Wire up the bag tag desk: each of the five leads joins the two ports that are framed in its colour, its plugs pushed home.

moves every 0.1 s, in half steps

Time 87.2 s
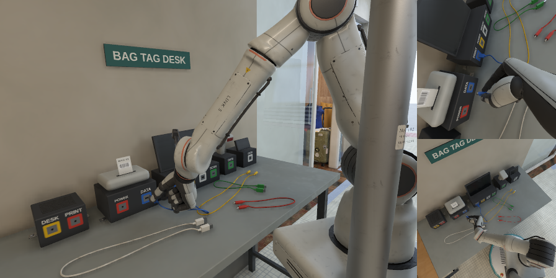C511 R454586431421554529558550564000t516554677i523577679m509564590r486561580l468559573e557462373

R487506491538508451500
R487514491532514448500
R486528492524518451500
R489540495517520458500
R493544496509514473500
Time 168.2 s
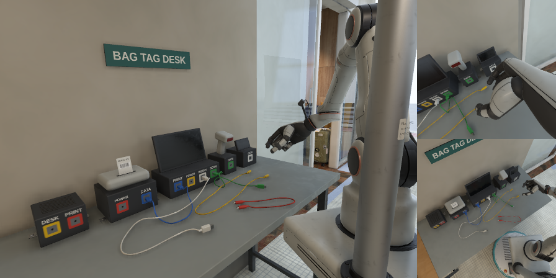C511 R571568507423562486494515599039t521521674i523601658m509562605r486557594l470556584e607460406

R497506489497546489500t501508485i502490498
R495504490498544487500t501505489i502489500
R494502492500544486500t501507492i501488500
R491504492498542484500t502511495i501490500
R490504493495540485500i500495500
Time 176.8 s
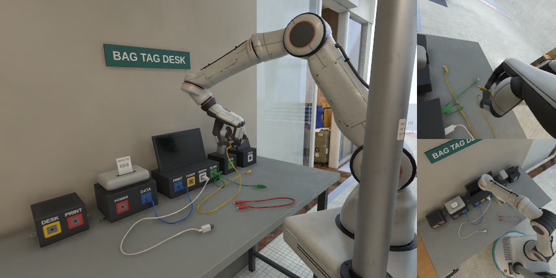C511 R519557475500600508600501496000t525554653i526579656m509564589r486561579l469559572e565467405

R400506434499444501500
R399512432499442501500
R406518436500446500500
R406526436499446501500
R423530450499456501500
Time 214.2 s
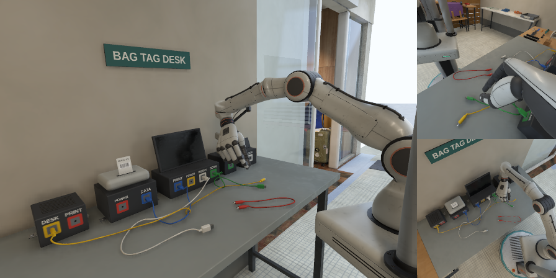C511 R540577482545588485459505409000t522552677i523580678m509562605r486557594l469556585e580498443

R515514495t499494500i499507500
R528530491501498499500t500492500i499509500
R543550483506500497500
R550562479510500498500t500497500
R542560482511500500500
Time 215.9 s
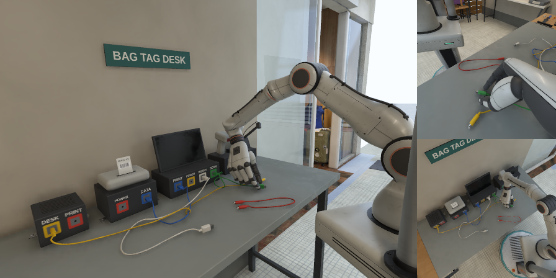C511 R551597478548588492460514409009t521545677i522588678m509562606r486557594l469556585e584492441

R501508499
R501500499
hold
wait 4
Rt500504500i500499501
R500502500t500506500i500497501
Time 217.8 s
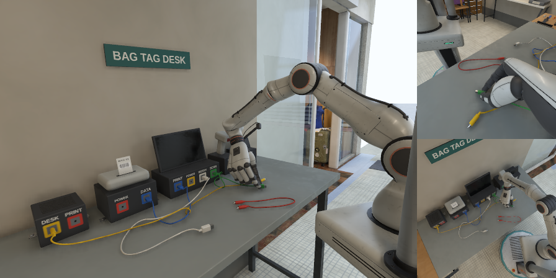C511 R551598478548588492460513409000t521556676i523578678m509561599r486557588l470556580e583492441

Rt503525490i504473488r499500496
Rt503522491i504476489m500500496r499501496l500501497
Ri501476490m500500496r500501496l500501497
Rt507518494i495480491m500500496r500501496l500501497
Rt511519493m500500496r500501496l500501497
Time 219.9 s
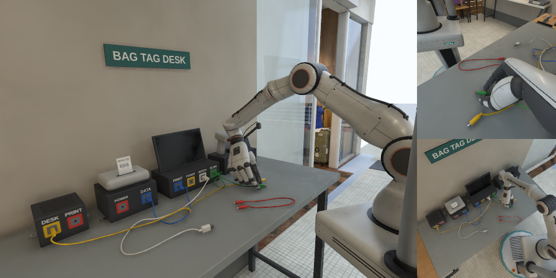C511 R551597478548588492460513409008t521546677i522587678m509562605r486557593l469557583e583492441

R501504499499496501500l501499501
R501502496499486501500l501499501
R500502494497480500500l501499501
R501502493497478500500
R503502497497484500500
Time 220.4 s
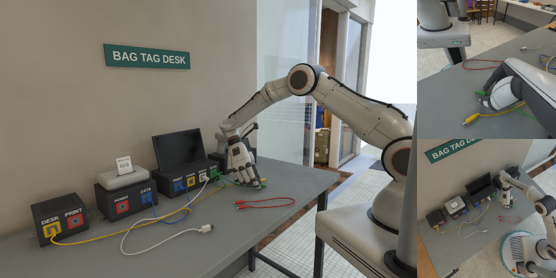C511 R551597477547588497473511404008t521546677i522588678m509562605r486557594l470556585e581493440

R503502497499492501500i498502501
R503502500500498500500i498501501
hold
Rt500505500i500495500
Ri501493499
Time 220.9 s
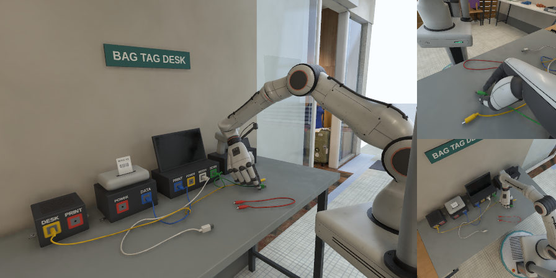C511 R551597477547588497475510404006t521547677i522587679m509562605r486557594l470556585e581493440

Rt500505500i501492499
Rt500505500i501493500
R501500499t500504500
Rt501504498i501496498
Rt502515495i503486494m500500497r500500497l500500497
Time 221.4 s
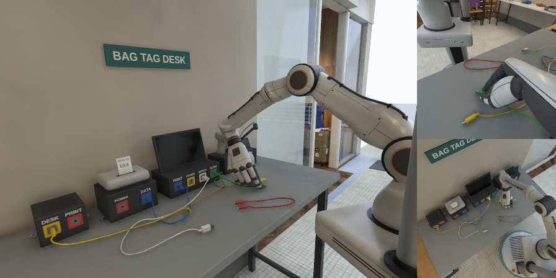C511 R551598477548588497475510404000t521552677i523579678m509562605r486557594l470555584e581493440

Rt503525490i504476489m500499495r500500496l501500496
Rt502517494i503483493r500500496l501501496
R501502499t501511497i502488496m500500495r500500496l501501496
Rm500500495r500500496l501501496
R501502499r500500496
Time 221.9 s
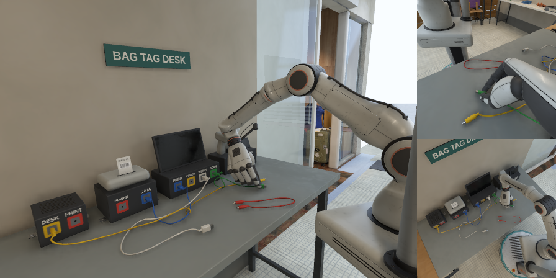C511 R551598477548588497475511404000t521553676i523578678m509562597r486557587l470557578e581493440

Rt502513495i502487495m500500496r499501496l500501497
Rm500500496r499501496l500501497
Rt502516495i503484494m500500496r499501496l500501497
Rt501512497i502489496m500500496r500501496l500501497
Rt502515496i503486495m500501496
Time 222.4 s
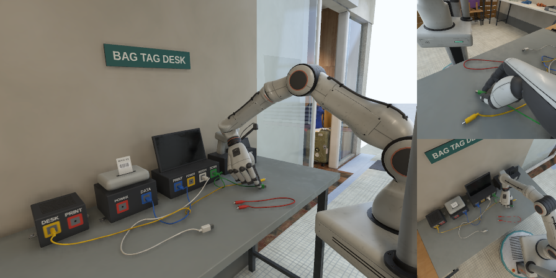C511 R551598477548588497475511404000t521553676i523578678m509562591r486558581l469559573e581493440

Rt502513496i502487496r500502498l500501498
Rt502516494i502484494m500502498
Rt501513496i501487495r499502499
Rt502516495i503484494r499502499
Rt502519493i503481492
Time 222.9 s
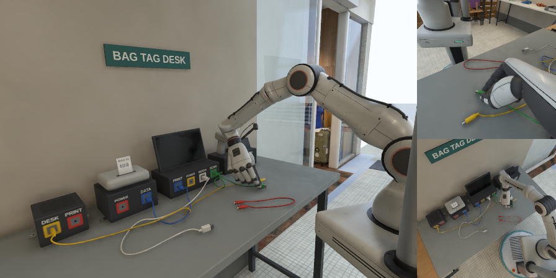C511 R551598477548588497475511404000t521553676i524578678m509564589r485561579l469559572e581493440

Rt503522492i504479491
Rt502515495i502486494m500500499r500501499
R500496500t502512496i502488496
R501484499t501511496i501489496
R503470500501498501500t501511497
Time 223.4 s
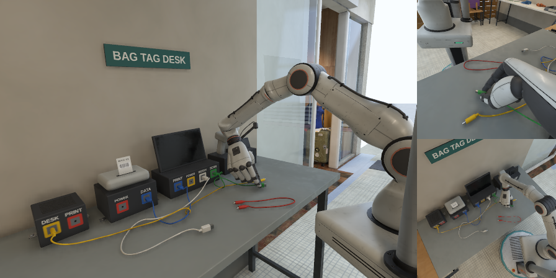C511 R551596477547588497475511404000t521553676i523578678m509564588r486561579l469559572e581493440

R503462506503488511500m500500501
R503460514509472525500
R505466518515460536500t502512496i502487495
R505478521517456540500t502515495i503484494l500500501
R508488524517454540500t502518494i503482493
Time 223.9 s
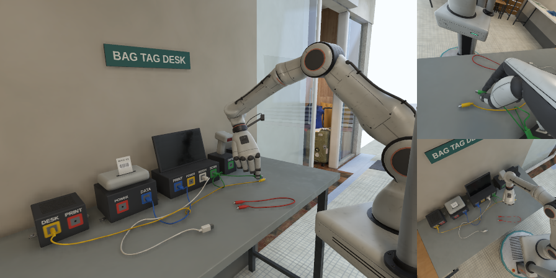C511 R550588483518597518501518402000t521554676i523578678m509564589r486561579l469559572e589479431

R506492525517454540500t503521492i504479491
R506494525517454540500t503523491i504476490
R506494525517454540500t504526490i505474489
R508494527517454540500
R508496527515456539500
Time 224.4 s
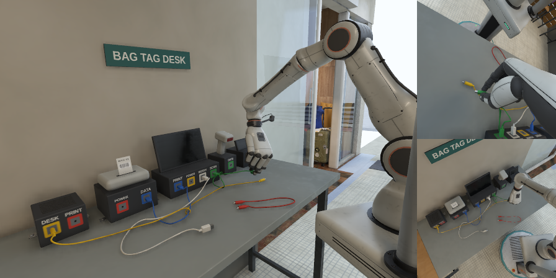C511 R549587490475592530528537411000t522554676i525578678m509565589r486561579l468559572e601468421

R508498527517456538500t503525490
R507500528517456538500
R507500528515458536500
R507500528515460536500
R505500530517458538500
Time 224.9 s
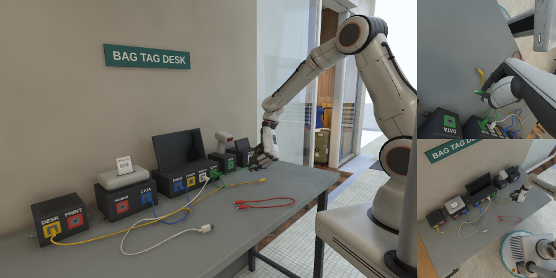C511 R548586498434571524541561432000t522555676i526578678m509565589r486561579l468559572e609465420

R504502531517456538500
R502504532515456539500t503522492i501476490l501500500
R503504535517456540500t504519493i501479491
R501506534517456540500t504521492i502477490
R497506538518452542500t505524491i505475489
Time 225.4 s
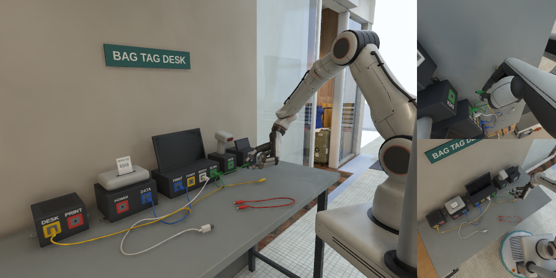C511 R547585506406535495534586463000t521554676i523578678m509565589r486561579l469559572e614471432

R493512540517456538500t505525490i505474488
R486520541514466532500
R484524534509478522500
R488518519
R493510507
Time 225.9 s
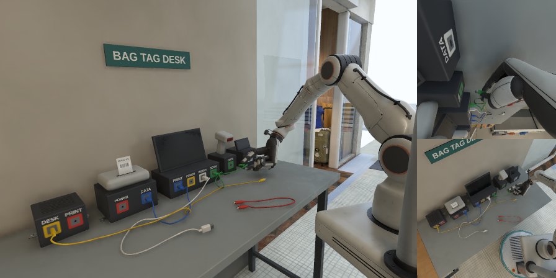C511 R543588514405517475522595477000t522554676i523578677m509565589r486561579l469559572e613486449

hold
Rt504519493i503480492m500500499
Rt503511497i502488496l500501499
Rt503510497i502489496
Rl501500500
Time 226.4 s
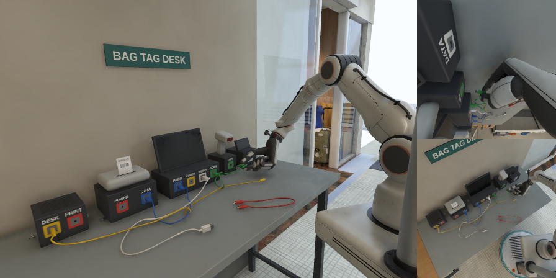C511 R543588514404517476522595477000t522553676i523578678m510565588r486562578l468560571e613486449

hold
R493504504503500503500
R481510518507500507500
R472512524507500507500
R474508525506500503500
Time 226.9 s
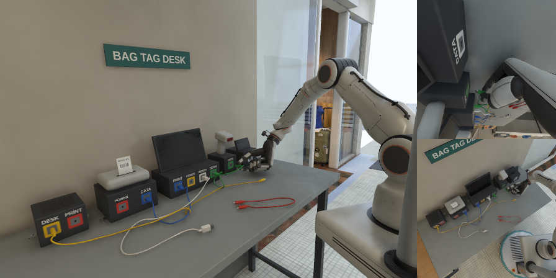C511 R539590518404514476519596481000t522553676i523578678m510565588r486562579l469560572e612489451

R478504523m500500501r500500501
R485500519
R490500510t502512496i502487495
R493498507t502511497i501489496
R496500504
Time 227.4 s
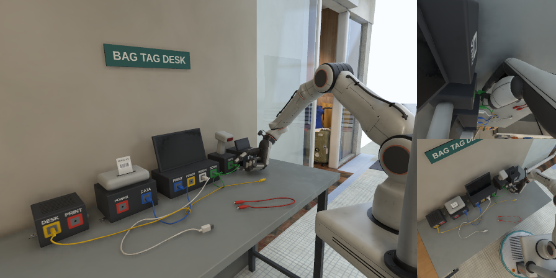C511 R535590522404515476519597482000t522553676i523578678m510565589r486561579l469560572e610492453

R496500504
hold
R497500500
Rt503514496i502486495
Rt503517495i503483494
Rt504519493i504480492
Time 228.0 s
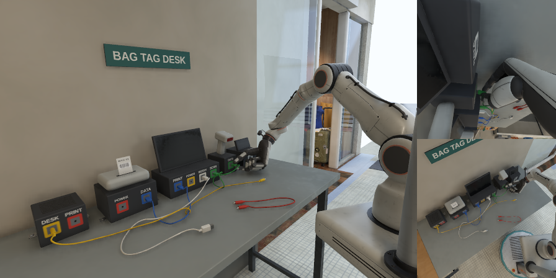C511 R535590523404515476519597482000t521554676i523578678m510565589r486561579l469560572e610493453

R497500503500502500500t504527489i505472488
R492498506497502497500t505531487i506468485
R489496509494504495500t505530487i505467484
R486494512494504495500t506529488
R483496512493504496500
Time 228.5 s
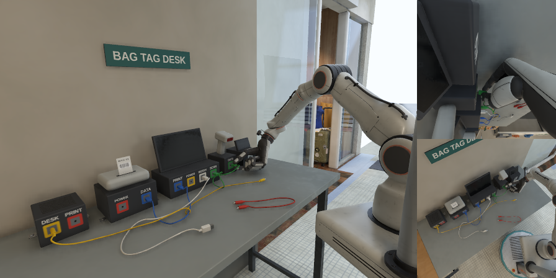C511 R535590523404517477522595479000t520556675i523579678m510565589r486561579l469560572e609494454

R479496516493504496500t505529487i506467485
R481496515496504496500
hold
hold
R494494503t508526489
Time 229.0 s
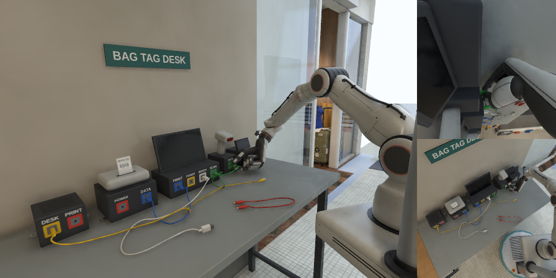C511 R533591525405520478525593474000t517558674i524580678m510565589r486561579l469560572e608496455

R496494502
R499496499
R501496499t506520492i503474489
R503496497t502507498i501491497
R504496496t499500500i501501500
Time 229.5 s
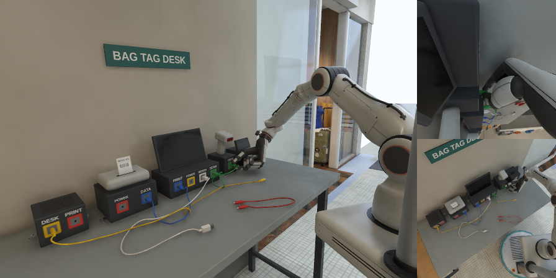C511 R533591525404519479525593474000t518556675i523580678m510565589r486561579l469560572e608495455

R505498494t499500499i501502500
R508498494t499499500i500502500
R514500497t500498500i500501500
R520500499t500496500i500503500
R517498499t500497500
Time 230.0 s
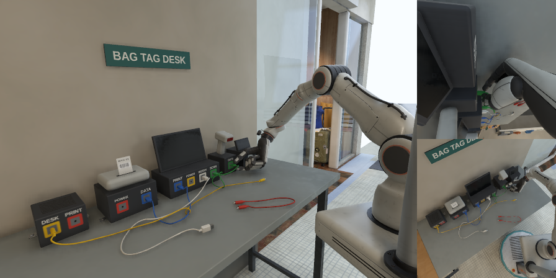C511 R536590524404519479524593474000t517554675i524584679m510565589r486561579l469560572e609494454

R514496500t501497500m500500503r500499502l500499502
R521490504t503497501i499501499m500498506r500497505l501498505
R534480505t504499502i499496500m499497516r500496514l501496512
R541452497t503501502i499495500
R542426485i500495500
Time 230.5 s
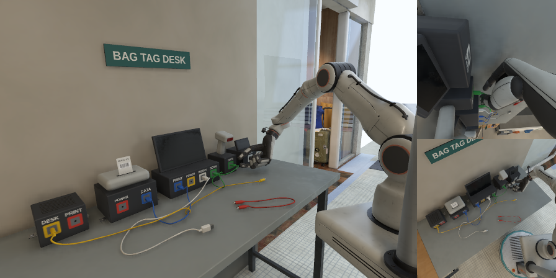C511 R543585525404519479524593474000t521551676i523583679m509561604r486557592l469555583e613491453

R536410476500498500500t501504499i501495498m500501501
R526414475499498499500t500501500i500499500m500501500
R514438480
R507466487m500500501
R504488493
